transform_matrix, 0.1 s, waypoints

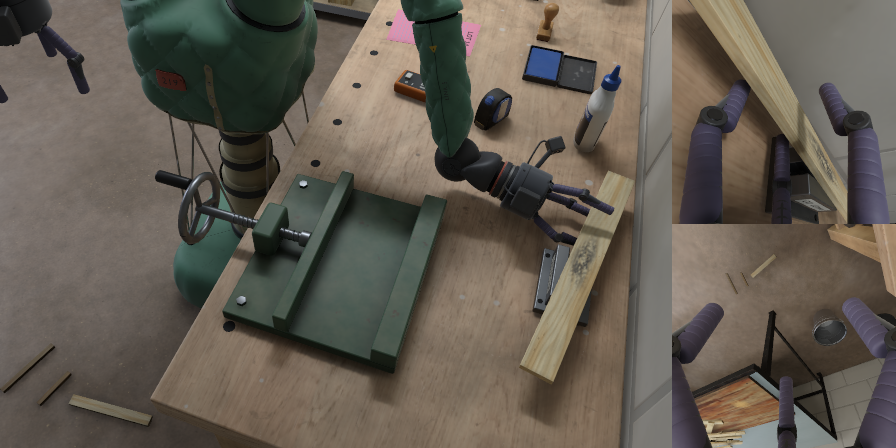R 549 63 301, 0 0 -100, 0 100 0, 102. L 312 823 46, 15 98 -12, 2 12 99, 66. Camera 996 627 785, -58 -21 -79, -34 94 0
right matrix: -1.000 0.000 -0.002 0.549 0.000 1.000 -0.001 0.063 0.002 -0.001 -1.000 0.301; gripper: 0.102
left matrix: -0.988 0.023 0.153 0.312 0.155 0.117 0.981 0.823 0.005 0.993 -0.120 0.046; gripper: 0.066

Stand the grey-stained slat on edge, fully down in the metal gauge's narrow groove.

left matrix: -0.989 0.027 0.148 0.312 0.150 0.118 0.982 0.823 0.009 0.993 -0.121 0.045; gripper: 0.026
